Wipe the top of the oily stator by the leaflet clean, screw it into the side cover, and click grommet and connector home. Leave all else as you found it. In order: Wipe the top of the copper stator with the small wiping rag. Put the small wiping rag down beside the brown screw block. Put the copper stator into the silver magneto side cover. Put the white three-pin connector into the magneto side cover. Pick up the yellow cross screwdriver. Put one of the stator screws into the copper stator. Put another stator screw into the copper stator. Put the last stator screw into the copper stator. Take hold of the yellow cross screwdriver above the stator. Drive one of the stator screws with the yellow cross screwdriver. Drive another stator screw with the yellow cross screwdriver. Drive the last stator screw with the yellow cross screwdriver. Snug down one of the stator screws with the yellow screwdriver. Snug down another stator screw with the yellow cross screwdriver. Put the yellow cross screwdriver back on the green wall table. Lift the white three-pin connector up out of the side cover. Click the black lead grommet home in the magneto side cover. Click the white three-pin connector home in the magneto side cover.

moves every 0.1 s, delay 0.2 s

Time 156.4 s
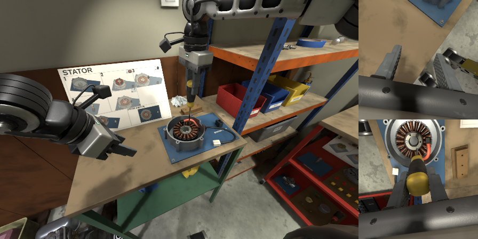C540 R509550346499600502446498584029e571495306 L462571303533588535573500432054e380513251 E486540

R500500500500440500500
R500499500500441501500
R500500500500441501500e501507503
R500500500500440500500
R499500500500440500500
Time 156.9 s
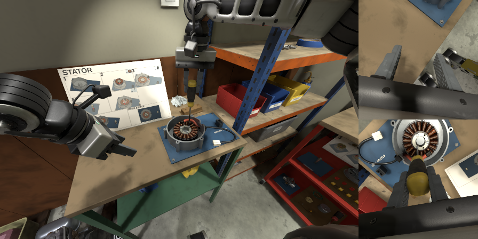C540 R509550346497600500400497492029e572501309 L462570303533588535573500432054e380512251 E486540

R499500500500441500500
R500500500500441500500
R500500499500440500500e498505503
R500500500500440500500
R500500500500440500500
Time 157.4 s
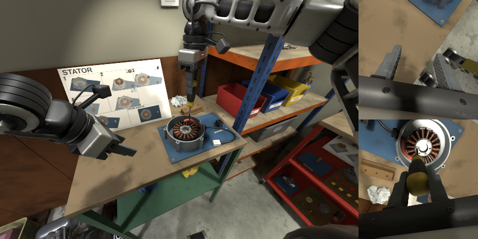C540 R509550346499600497461497408029e571505311 L462570303533588535573500432054e380512251 E486540

R500500500500441500500
R500500500500441500500
R500500500500440500500e499503501
R500500500500440500500
R500499499500440500500
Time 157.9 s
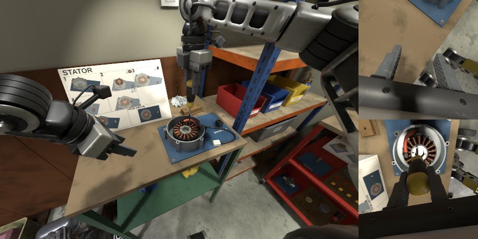C540 R509550346502600498564497423029e570508313 L462571303533588535573500432054e380513251 E486540

R500500500499441500500
R500500500499445500500
R500504500500465500500
R500507500500490500500
R500505500500522500500e501497499
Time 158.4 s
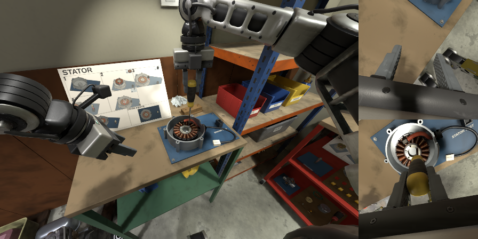C540 R509550346503600500598497519029e570511314 L462570303533588535573500432054e380512251 E486540

R500502500500546500500e500494498
R500502500500557500500
R500502500500560500500
R500502500500560500500
R500502500500560500500e500494498
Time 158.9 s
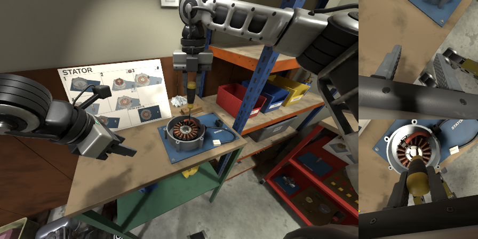C540 R509551346502600499597497477029e570510313 L462570303533588535573500432054e380513251 E486540

R500502500500560500500
R500502500500560500500
R500502500499560500500
R500502500499560500500e502493497
R500502500500560500500
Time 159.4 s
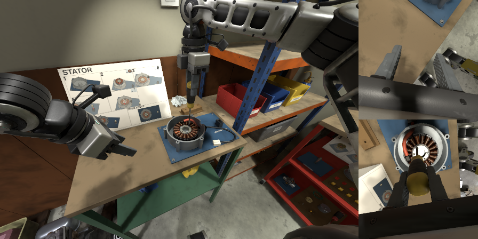C540 R509551346501600498524498403029e571507312 L462570303533588535573500432054e380512251 E486540

R500502500500560500500
R500502500500560500500
R500502500500560500500e502491495
R500502500500560500500
R500502500500560500500
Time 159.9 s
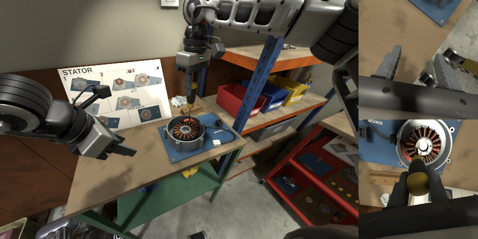C540 R509551346498600498425498434029e572504311 L462570303533588535573500432054e380513251 E486540

R499502500500560500500
R499502500500560500500
R499502500500560500500e498489495
R500502500500560500500
R500502500500559500500
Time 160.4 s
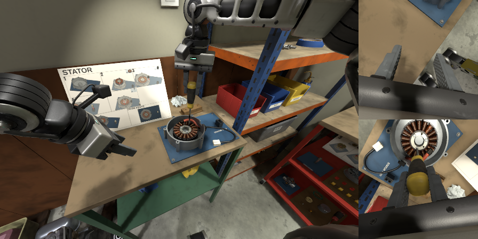C540 R509551346498600501407498536029e572499308 L462570303533588535573500432054e380512251 E486540

R500502500500555500500
R500502500500536500500
hold
hold
R500502501500500500500
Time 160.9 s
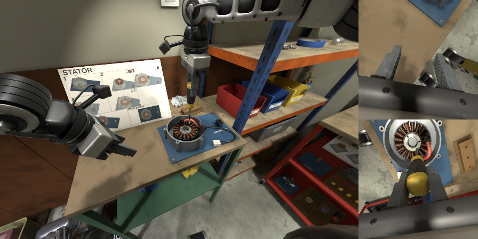C540 R509551346499600503476497597029e570495306 L462570303533588535573500432054e380513251 E486540

R500501501
R500498500e499496498
R500494500501495500500
R499494500501475500500
R500497500500454500500
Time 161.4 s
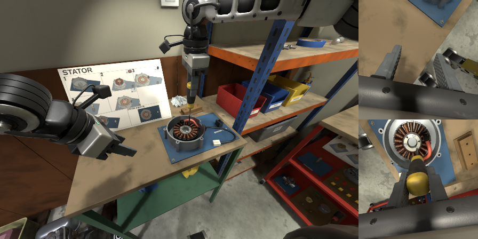C540 R509551346499600502478498598029e570494306 L462570303533588535573500432054e380512251 E486540

R501500501499443500500
R500500500500441500500
R500500500500441500500
R500500500500440500500e501508504
R500500500500440500500
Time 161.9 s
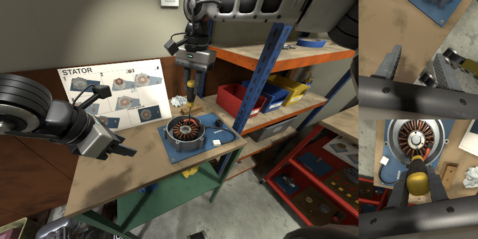C540 R509550346498600501416497554029e572498308 L462571303533588535573500432054e380513251 E486540

R500499500500441500500
R500500500500441500500
R499500500500440500500
R500500500500440500500e498506503
R500500500500440500500
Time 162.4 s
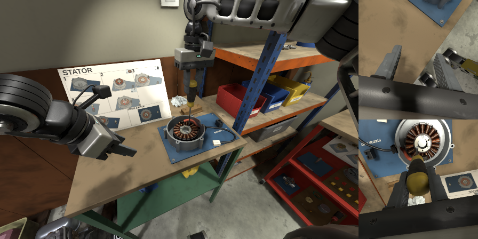C540 R509550346498600499413497451029e572503310 L462571303533588535573500432054e380513251 E486540

R500500500500441500500
R500500500500441500500
R500500500499440500500e497504502
R500500500499440500500
R499499499500440500500
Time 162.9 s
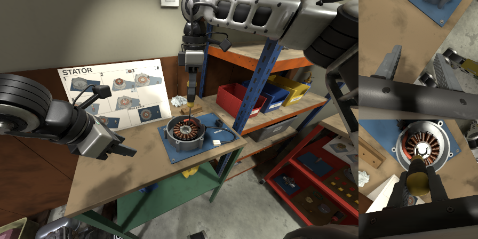C540 R509550346500600498504498400029e571507312 L462571303533588535573500432054e380513251 E486540

R500500500500441500500
R500500500500441500500
R500500500500440500500e501503501
R500499500500440500500
R500500500500445500500
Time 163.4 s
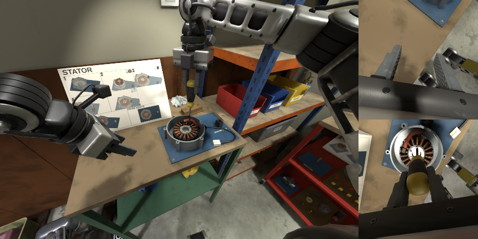C540 R509550346503600499590497457029e570510313 L462570303533588535573500432054e380512251 E486540

R500504500499465500500
R500507500500490500500
R500505500500522500500
R500502500500546500500
R500502500500557500500e499493498
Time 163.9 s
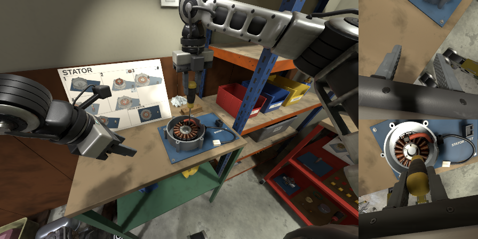C540 R509551346503600501596497529029e570512314 L462571303533588535573500432054e380513251 E486540

R500502500500559500500
R500502500500560500500
R500502500500560500500
R500502500500560500500
R500502500500560500500
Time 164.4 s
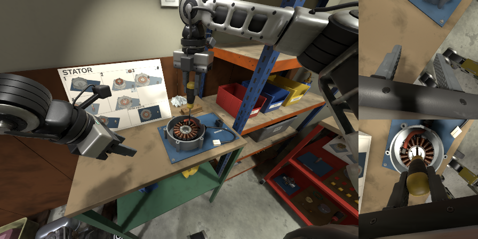C540 R509551346502600499578498437029e570509313 L462570303533588535573500432054e380513251 E486540

R500502500499560500500e502493497
R500502500500560500500
R500502500500560500500
R500502500500559500500
R500502500500559501500e503492496
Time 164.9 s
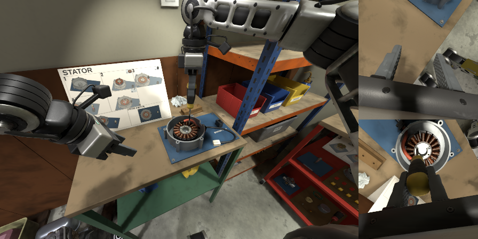C540 R509552346500600498480498402029e571507312 L462571303533588535573500432054e380513251 E486540

R500502500500560501500
R500502500500560500500
R499502500500559500500
R499502500500559500500
R500502500500560500500e499489495
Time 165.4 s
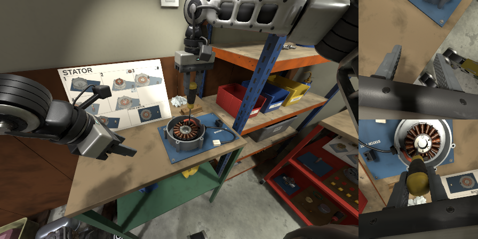C540 R509552346498600499404498472029e572503310 L462571303533588535573500432054e380513251 E486540

R500502500500560501500
R499502500500559500500
R499502500500559500500
R499502501500556500500
R500502501500536500500e497492496
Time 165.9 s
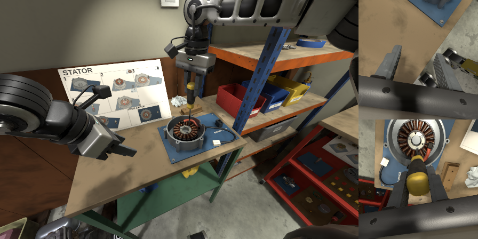C540 R509552346498600502431497572029e572498308 L462571303533588535573500432054e380513251 E486540

hold
R500502500501502500500
hold
hold
R500500501500495500500
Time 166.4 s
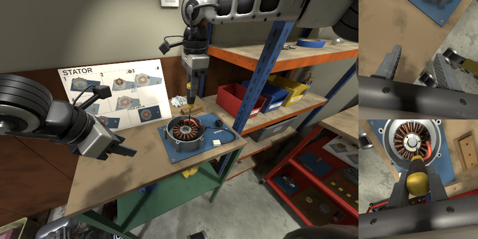C540 R509552346500600503478498597029e570495306 L462571303533588535573500432054e380513251 E486540

R500498501500488500500
R499492501500481500500
R498487500501473500500
R497490499501461499500
R497496499500451498500
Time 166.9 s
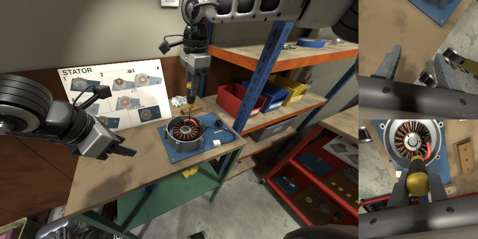C540 R509550346499600502463498593029e570495306 L462571303533588535573500432054e380513251 E486540

R497500500500446498500
R497500500500444498500
R497500499500444498500e498506503
R496500499500444498500
R496499499500444499500
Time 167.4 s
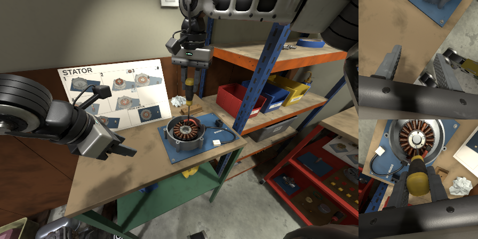C540 R508548346500600503405499532029e570499308 L462571303533588535573500432054e380513251 E486540

R497500499499444499500
R497500499499445499500
R496500499500445498500e497504503
R496500499500444498500e497503502
R496500499499444499500e497505503
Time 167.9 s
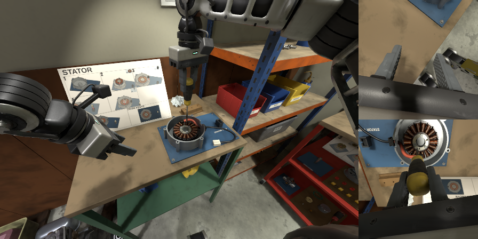C540 R506548345500600502424501435029e569503311 L462570303533588535573500432054e380512251 E486540

R497500500499444499500
R497500500500444499500
R496500499499444498500
R496499498499444498500
R496500499499444499500
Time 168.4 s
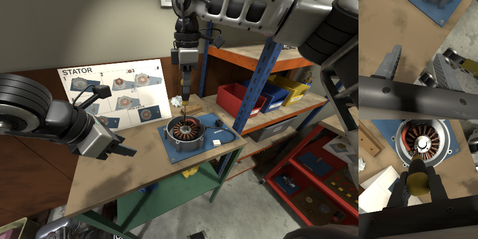C540 R504548345500600502515502401029e567506312 L462571303533588535573500432054e380513251 E486540

R497500499499445499500e496503502
R497500499499445499500
R497500499499445499500
R497500499498446498500
R497500500499450498500
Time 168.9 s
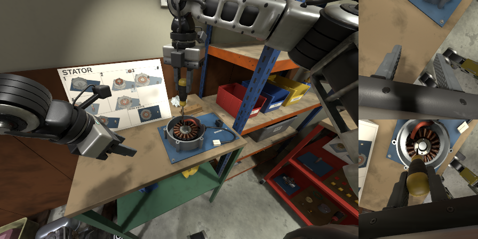C540 R502548345502600502592499461029e565508314 L462570303533588535573500432054e380513251 E486540

R497500500499464499500
R499500499499478500500
R500499500500490500500
R500499500
hold
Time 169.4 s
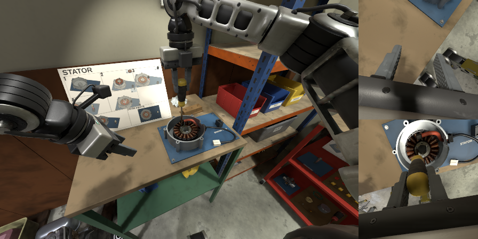C540 R501548344503600501594497535029e563511315 L462570303533588535573500432054e380512251 E486540

R500500500500500500500
R500500500
R500501500
R500503500499500501500
R500505500
R500508500499500501500
R500509500
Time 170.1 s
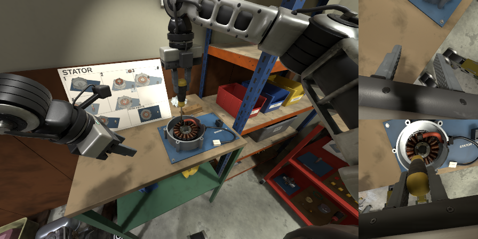C540 R500548344502600501593498537029e563511315 L462570303533588535573500432054e380512251 E486540

hold
R500502500
hold
hold
R500503500500524500500e500496499
R500503500500548500500
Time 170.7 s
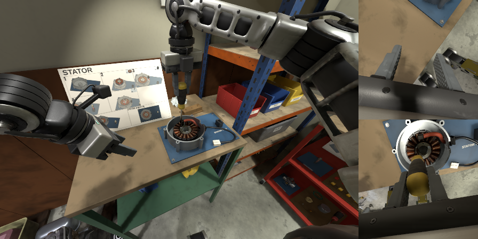C540 R501551344501600500593499537029e564513316 L462570303533588535573500432054e380512251 E486540

R500503501500559500500
R500503501500560500500
R500503501500560500500e501494498
R500503501500560500500
R500503501500561500500
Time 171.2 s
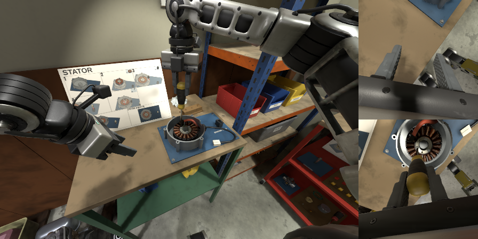C540 R501551345501600499588499453029e564510315 L462570303533588535573500432054e380513251 E486540

R500503500500561500500
R500503500500560500500
R500503500500560500500e502491496
R500503501500560500500
R500503501500560499500
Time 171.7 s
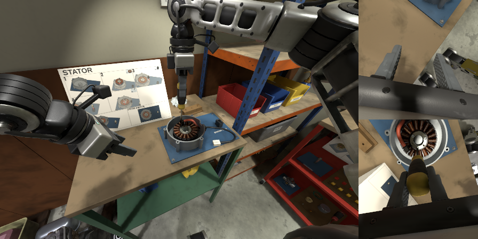C540 R501551344499600498499498400029e565508314 L462571303533588535573500432054e380513251 E486540

R500503501500561499500
R500503500501561499500
R500503500501560499500
R500503501500560500500e500489495
R501503501500561500500
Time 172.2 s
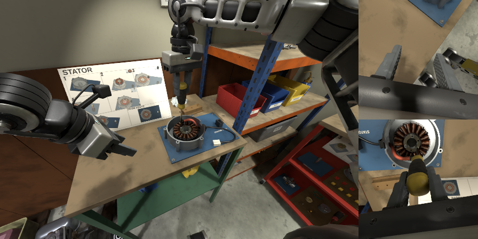C540 R501551344498600500411498455029e565503312 L462570303533588535573500432054e380512251 E486540

R500503500500561499500
R500503500500560499500
R500503500500560499500
R500503500500560499500
R500503500500556499500
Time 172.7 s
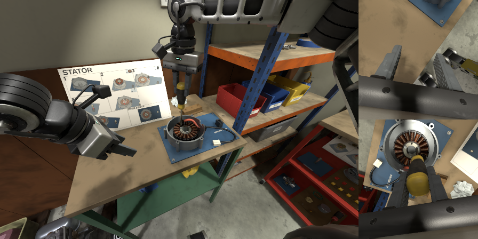C540 R501551344499600501419498558029e565498309 L462570303533588535573500432054e380512251 E486540

R500502501500536500500
R501502501500515500500
hold
hold
R500498500e498496498
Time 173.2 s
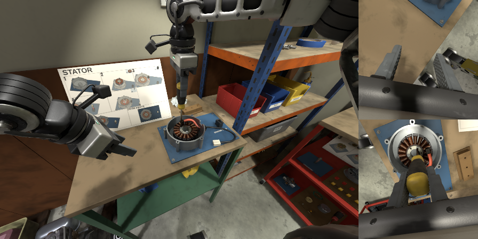C540 R501551344500600502471498596029e563494308 L462570303533588535573500432054e380512251 E486540

R500495500500496499500e498496498
R500495500500476499500e500501501
R500498500500454500500e503507504
R501500501500443500500
R501500500500441500500
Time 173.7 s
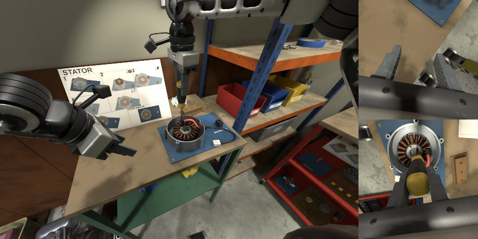C540 R501550344500600501449499586029e563494308 L462570303533588535573500432054e380512251 E486540

R500499500500440500500
R500500500500440500500
R500500500500441500500
R500500500500441500500e500506503
R500500500500440500500
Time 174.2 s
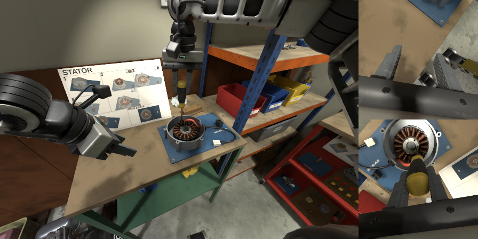C540 R501550345499600501400499496029e565500310 L462570303533588535573500432054e380512251 E486540

R500499500500440500500
R500500501500441500500
R500500501499441500500
R500500500500440500500
R499500499500440500500
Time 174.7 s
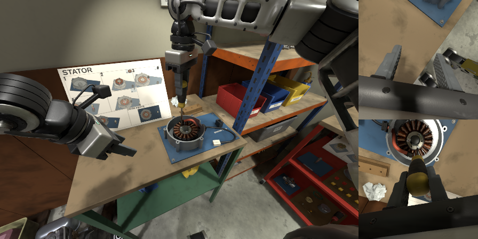C540 R501550345499600499457499410029e565504312 L462570303533588535573500432054e380512251 E486540

R499500500500440500500e498504502
R499500500500441500500
R500500500500441500500
R500500500500440500500
R500499500500440500500
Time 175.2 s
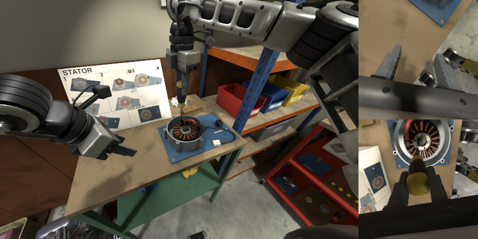C540 R501550345500600499561499420029e564508314 L462571303533588535573500432054e380513251 E486540

R500500499500440500500
R500500499500441500500e499502501
R500501500500445500500
R499504500500465499500
R499507499500490499500
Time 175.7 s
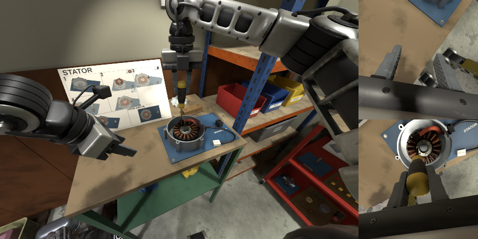C540 R501550345501600500599499516029e564511315 L462571303533588535573500432054e380513251 E486540

R499505500500521499500
R500503501500546500500
R500503501500558500500
R501503501500561500500
R501503501500561500500e503494497
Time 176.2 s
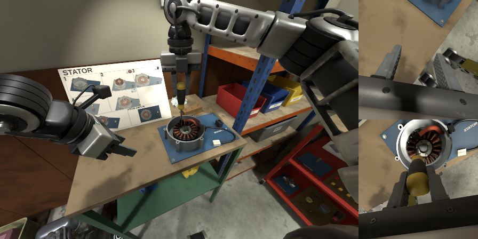C540 R500551345502600499600498494029e563512315 L462571303533588535573500432054e380513251 E486540

R501503501500561500500
R501503501500561500500
R501503501500561500500
R501503501500561500500
R501503500501561500500e504492497
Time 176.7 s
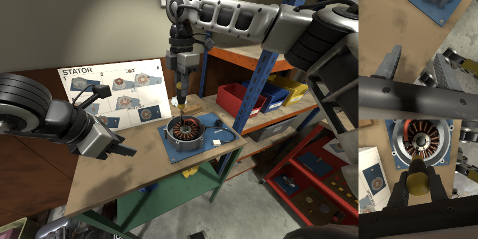C540 R501551345500600498541498409029e564509314 L462570303533588535573500432054e380512251 E486540

R501503500501560499500
R501503500500560500500
R501503501500561500500
R501503501500561500500
R500503500500561499500e500489495
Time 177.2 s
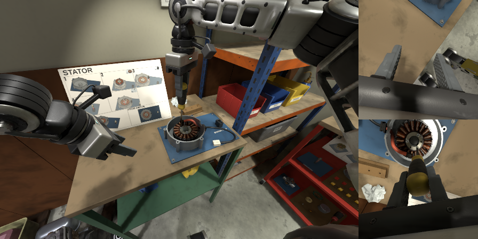C540 R501551345498600499438498421029e566506313 L462571303533588535573500432054e380513251 E486540

R500503500500561499500
R500503500500561499500
R501503500500561500500
R500503500500561500500
R500503500500561499500e496488494
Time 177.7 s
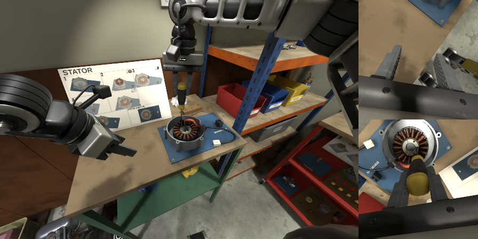C540 R501551344498600501402498519029e566501311 L462571303533588535573500432054e380513251 E486540

R499503500500561499500
R500503500500557499500
R500503500500536500500
R501503500500514500500
hold
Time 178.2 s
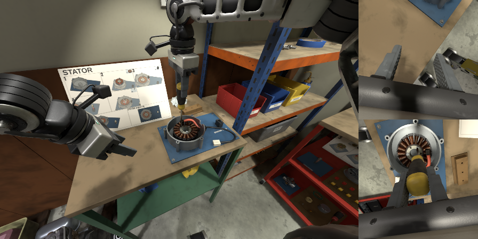C540 R501551344500600502466498594029e564495308 L462570303533588535573500432054e380512251 E486540

hold
R500499501
R500495501500497500500
R501495500500477500500
R501497500500454500500
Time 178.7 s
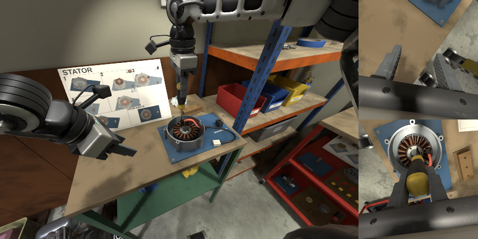C540 R501551344500600502470498595029e564495308 L462570303533588535573500432054e380512251 E486540

R501500500500443500500
R500500501500441500500
R500500501500441500500e502508504
R500499501500441500500
R500499500500440500500
